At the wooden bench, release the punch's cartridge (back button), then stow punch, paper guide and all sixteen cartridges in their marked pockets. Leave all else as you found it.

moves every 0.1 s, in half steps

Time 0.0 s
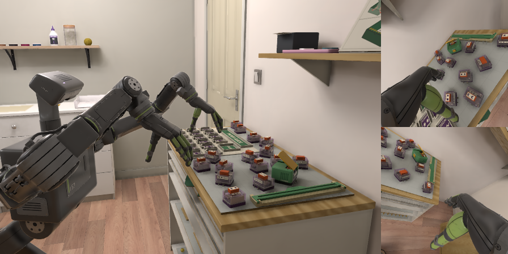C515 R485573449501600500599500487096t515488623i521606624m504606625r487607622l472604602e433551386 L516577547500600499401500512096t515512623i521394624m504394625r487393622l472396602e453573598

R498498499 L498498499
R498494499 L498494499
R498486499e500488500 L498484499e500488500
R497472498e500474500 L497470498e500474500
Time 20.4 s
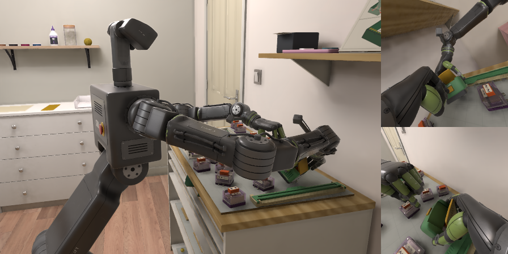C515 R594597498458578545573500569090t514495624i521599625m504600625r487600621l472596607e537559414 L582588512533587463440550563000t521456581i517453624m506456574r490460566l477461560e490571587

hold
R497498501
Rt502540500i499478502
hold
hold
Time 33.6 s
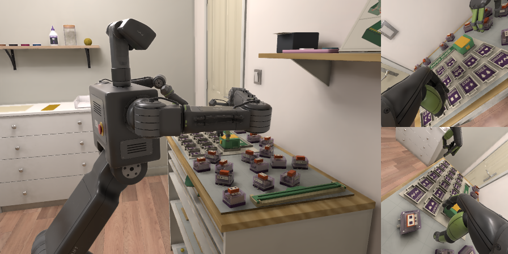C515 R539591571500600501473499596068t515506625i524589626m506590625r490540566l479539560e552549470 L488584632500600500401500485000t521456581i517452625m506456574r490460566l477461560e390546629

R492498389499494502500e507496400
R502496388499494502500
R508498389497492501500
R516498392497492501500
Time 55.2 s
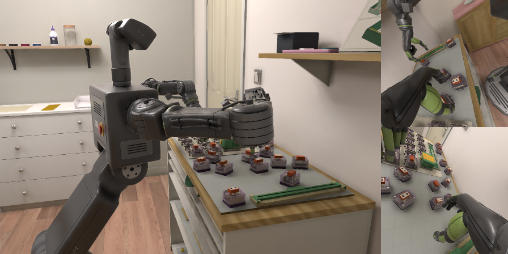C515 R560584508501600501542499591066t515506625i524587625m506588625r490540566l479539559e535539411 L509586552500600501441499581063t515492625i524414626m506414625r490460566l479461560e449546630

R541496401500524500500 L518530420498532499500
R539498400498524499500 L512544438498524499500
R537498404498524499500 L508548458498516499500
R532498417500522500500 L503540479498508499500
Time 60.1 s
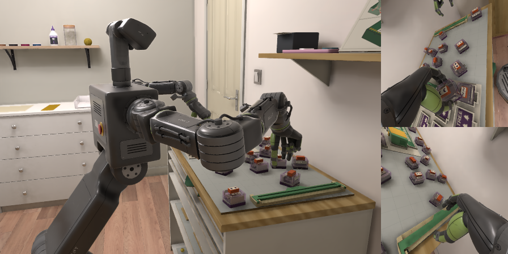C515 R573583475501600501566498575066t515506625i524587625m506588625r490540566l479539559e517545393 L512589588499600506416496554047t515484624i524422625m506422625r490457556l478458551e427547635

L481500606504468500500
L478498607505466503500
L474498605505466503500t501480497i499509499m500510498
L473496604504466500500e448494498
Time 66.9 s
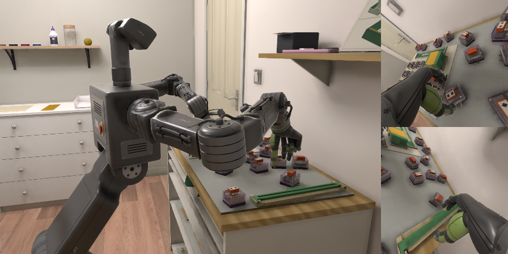C515 R574584475501600501566498575066t515506625i524587625m506588625r490540566l479539559e517545393 L526599560500600500444500417063t516492624i524414626m507414626r490460566l478461559e481538608

hold
hold
hold
hold
L498500503
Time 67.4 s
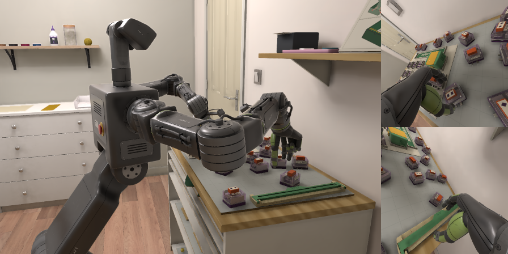C515 R574584475501600501566498575066t515506625i524587625m506588625r490540566l479539559e517545393 L526599560500600500444500417063t516492624i524414626m507414626r490460566l478461559e481538608

L497500505
hold
hold
hold
L497510501e503492495
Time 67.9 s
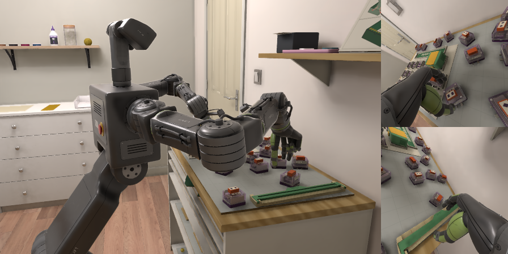C515 R574584475501600501566498575066t515506625i524587625m506588625r490540566l479539559e517545393 L525599561500600500444500417063t516492624i524414626m507414626r490460566l478461559e480538608

L497524501e506486490
L497534501e507500492
L497536501e506518497
L497530501e505518499
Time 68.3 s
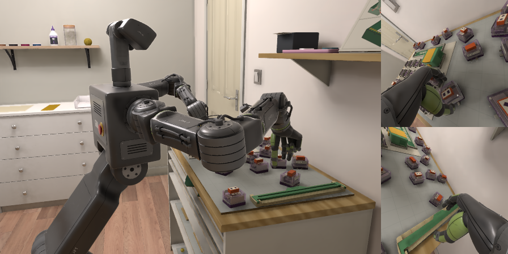C515 R574583475501600501566498575066t515506625i524587625m506588625r490540566l479539559e517545393 L525606561500600500444500417063t516492624i524414626m507414626r490460566l478461559e481538607

L497520501
L497510501
hold
hold
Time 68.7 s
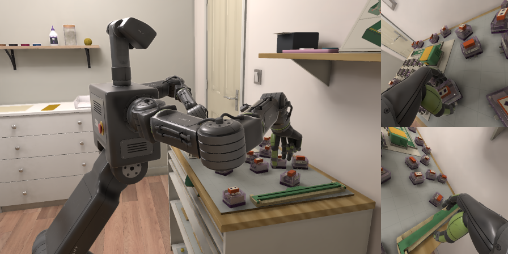C515 R574584475501600501566498575066t515506625i524587625m506588625r490540566l479539559e517545393 L526609561500600500444500417063t516492624i524414626m507414626r490460566l478461559e482540607

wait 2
Lt499493501i500504500m500506500
L497498501500502500500i500510500m500511500
L497498501500504500500t500495500i500510499m500507499
L497498501500504500500t500497500i500505500m500506500
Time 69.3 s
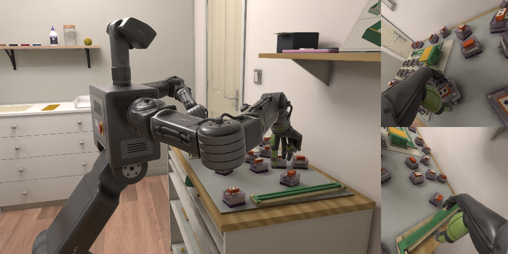C515 R574584475501600501566498575066t515506625i524587625m506588625r490540566l479539559e517545393 L526609561500600500443500418050t515487625i524422626m507422626r490460566l478461559e482540607

L497498501500504500500t501494499m500504499
Lt501480497i499508499m499509498r500499498l501500498
L497496501501504498500t502467492i498515497m499515495r500500497
L497492501t502467492i498517497m499516495r500500497l501499497
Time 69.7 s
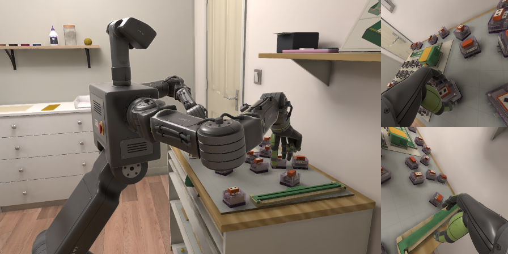C515 R574584475501600501566498575066t515506625i524587625m506588625r490540566l479539559e517545393 L525609561500600500442500419047t515485624i524423626m506423625r490460565l479461558e481540607

L496478502498502499500i499517496m500517495r500500497
L495462504498502499500t502472494i499516497m500516496r500500497l501500498
L484442516500506500500t502475495i499513498m500513497r500500497l500500498
L469430530501508503500t501479496i499510498m499511497r500500497l500500498
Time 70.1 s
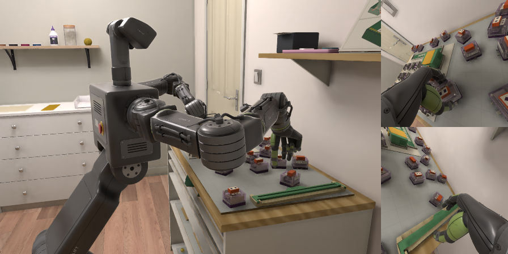C515 R574584475501600501566498575066t515506625i524587625m506588625r490540566l479539559e517545393 L524601562501600500439500421046t515485624i524424625m507424625r490460561l479460555e478536610

L451436553500512504500t501483498i499509499m499509498l500500498e428454553
L438450568500518504500t501485498i499507499m500508498r500499497l500499498
L434466580500522504500t501487498m500507498l500499498
L438478584499522506500i500506499
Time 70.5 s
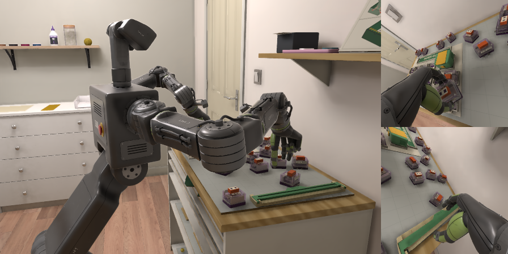C515 R574584475501600501566498575066t515506625i524587625m506588625r490540566l479539559e517546393 L514591573498600500431499427047t515486625i524424626m507424625r490459558l479460553e459529623

L442488589500522507500t501485498i500507499r500499499l500499499
L446492591501524505500t501481497i499508499m500509498l500499499e359516546
L451496594501524505500t501479497i499509499r500499499e358520531
L456498597501524505500m499510498r499499499e363530518
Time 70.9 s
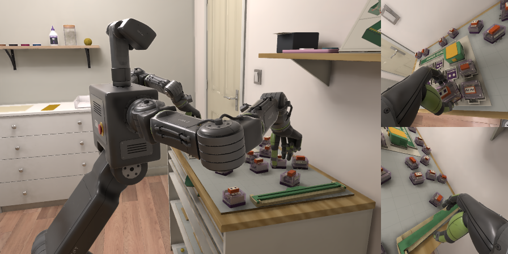C515 R574583475501600501566498575066t515506625i524587625m506588625r490540566l479539559e517546393 L501589595493600501419495442047t515486624i524424626m507424625r490458557l478458551e429532634

L461498600501524505500t501480497r499499499e378534504
L467498601501524505500t501482497e392528496
L475504601501526505500
L483508603503526506500t501484498i499509499m500509498r500499500
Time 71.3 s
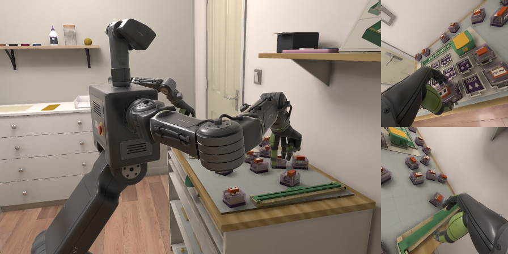C515 R573583475501600501566498575066t515506625i524587625m506588625r490540566l479539559e517546393 L495590616490599503410492458047t515486624i524424626m506424626r490458556l478458551e406539634

L487516603504524505500i499508499
L494524596502522504500
L496536579502518504500t501485498m500508498
L500542556503514502500
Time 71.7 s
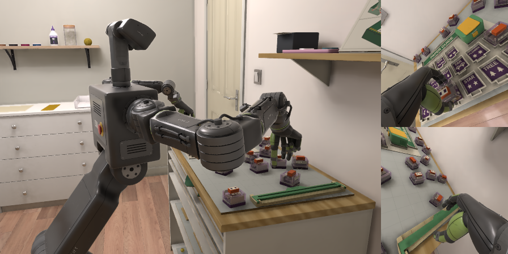C515 R573583475501600501566498575066t515506625i524587625m506588625r490540566l479539559e517546393 L493595637487599507405489472047t515486624i524424626m506424626r490457556l478458551e400543632

L501536531
L500526512502504501500
L499512502
hold
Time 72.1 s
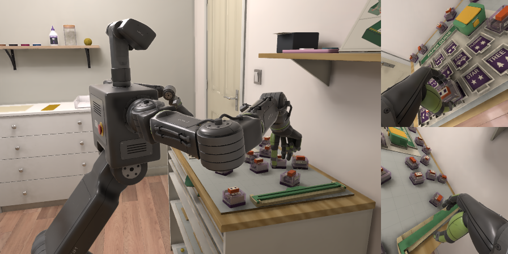C515 R573583475501600501566498575066t515506625i524587625m506588625r490540566l479539559e517546393 L493602641486599508404489476047t515486624i524424626m506424626r490457556l478458551e401544633

hold
L498498499
hold
L499502497
L501508498
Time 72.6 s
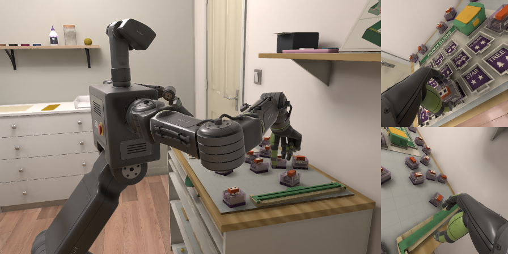C515 R573583475501600501566498575066t515506625i524587625m506588625r490540566l479539559e517546393 L493602641486599508404489476047t515486624i524424626m506424626r490457556l478458551e401544633

L505512496
L507508495
L505504496499500497500
L497504501496500491500
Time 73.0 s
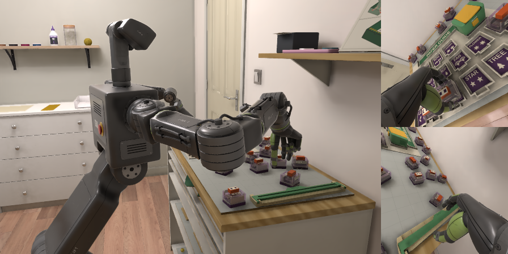C515 R574583475501600501566498575066t515506625i524587625m506588625r490540566l479539559e517546393 L495605641488599508403490476047t515486624i524424626m506424626r490457556l478458551e402544633

L491508504493500484500
L488512505489500480500
L488510505489500482500
hold
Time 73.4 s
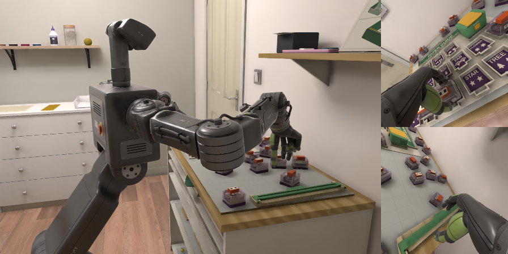C515 R573583475501600501566498575066t515506625i524587625m506588625r490540566l479539559e517546393 L493607641499600501403500476047t515486624i524424626m507424626r490457556l478458551e395546631

hold
hold
hold
hold
L499496497
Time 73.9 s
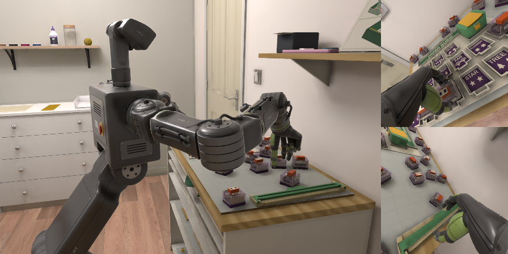C515 R573583475501600501566498575066t515506625i524587625m506588625r490540566l479539559e517546393 L493607642500600501403500476047t515486624i524424626m507424626r490457556l478458551e395546631

hold
L499496497
hold
hold
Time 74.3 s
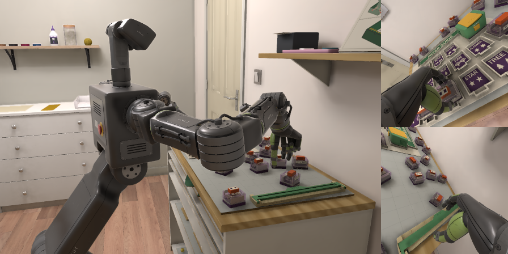C515 R573583475501600501566498575066t515506625i524587625m506588625r490540566l479539559e517546393 L493607641500600501403500476047t515486624i524424626m507424626r490457556l478458551e395546631

L498500499t500488499i500506499m500506499
Lt500496500i500502500m500502500
Lt500501500i500499500m500499500
L499494497t500503500i500496500m500497500
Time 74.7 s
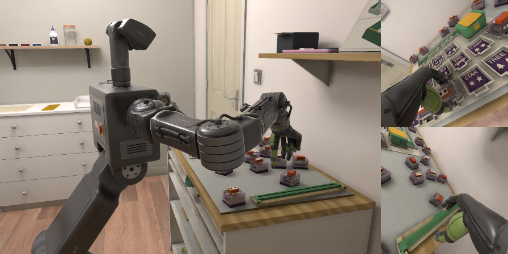C515 R573583475501600501566498575066t515506625i524587625m506588625r490540566l479539559e517546393 L493607641500600501403500476049t514487625i524423626m507423626r490457556l478458551e395546631

L500480496t500504500i500495500m500495500
L504464489498502499500t500507500i500491500m500491500r500502503l501502502
L513450466498508499500t501504500i500494500r500501503l501503503
L520442440500514500500t501501499m500496499r500502507l500501504
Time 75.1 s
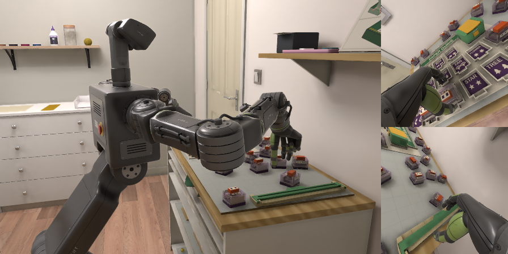C515 R573583475501600501566498575066t515506625i524587625m506588625r490540566l479539559e517546393 L494601638501600500402501479064t515493625i524415626m507414626r490458558l479460553e395546631

L528450419500518500500r500500504l500501503
L534466409500522500500t500499500r500500502e538482510
L536480401500524500500r500500502l501500502e549476512
L536488401500524500500l501500502
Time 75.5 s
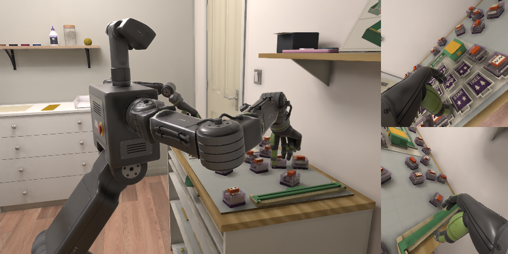C515 R573583475501600501566498575066t515506625i524587625m506588625r490540566l479539559e517545393 L501593619501600501400501494063t515492624i524414626m507414625r490459563l478461556e403542633

L536494401500524500500r500500502
L537498399498524499500r500500502l500500502
L536498401498524499500
L535498398498524499500r500501501l500500502e580480502
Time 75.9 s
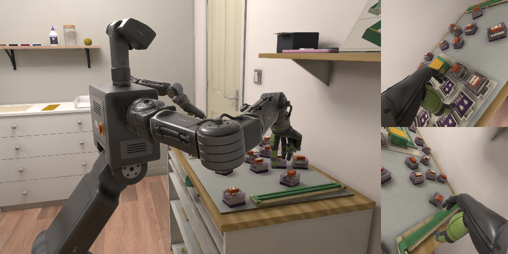C515 R574583475501600501566498575066t515506625i524587625m506588625r490540566l479539559e517545393 L510592598501600501401500512063t515492624i524414626m507414625r490459565l478461559e417539635

L535498398500524500500e587478497
L536498401500524500500e594480489
L536498401498524499500e591486485
L536498401498522499500e593488479
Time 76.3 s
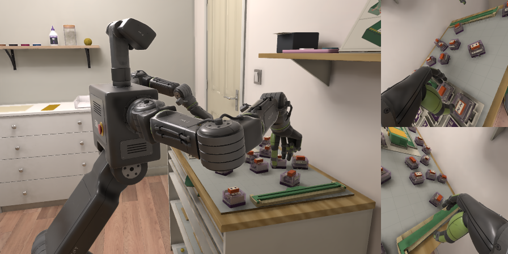C515 R574583475501600501566498575066t515506625i524587625m506588625r490540566l479539559e517545393 L518592576500600501404500530063t515492624i524414626m507414625r490460566l478461560e437535633

L533498402500522500500e595490471
L534498400500524500500e597492463
L534500400498524499500e594496457
L535502403498524499500e586496455
